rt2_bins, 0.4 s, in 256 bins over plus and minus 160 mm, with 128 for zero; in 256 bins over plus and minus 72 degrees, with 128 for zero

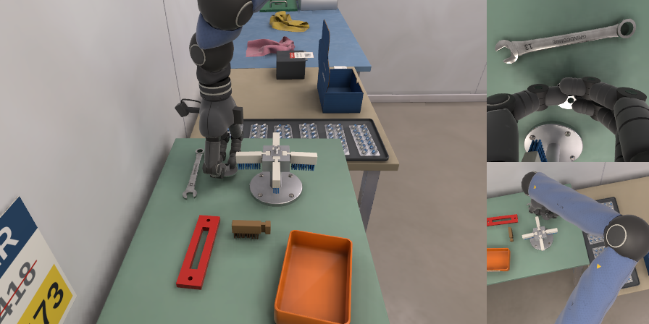R 654 -630 896, 0 0 -100, -55 -84 0, 0, tips 0 -12 158, 15 -1 155, -15 16 162. Base. Camera 767 -34 1360, -21 -78 -59, -96 29 -5

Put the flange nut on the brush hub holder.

0 125 131 194 128 128 131 255 128 129 128 128 127 128 128 126 127 128 128 128
